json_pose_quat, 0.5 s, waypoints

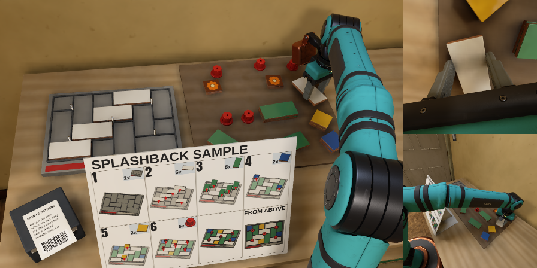R 734 -395 44, 0 0 -100, -23 97 0, 49. Base. Camera 111 231 884, 54 -24 -81, -32 -95 6
{"arm": {"position": [0.734, -0.395, 0.044], "rotation": [0.000, 0.118, -0.993, -0.002], "gripper": 0.049}, "base": [0.000, 0.000, 0.000]}

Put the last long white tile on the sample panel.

{"arm": {"position": [0.733, -0.395, 0.077], "rotation": [-0.001, 0.118, -0.993, -0.001], "gripper": 0.040}}
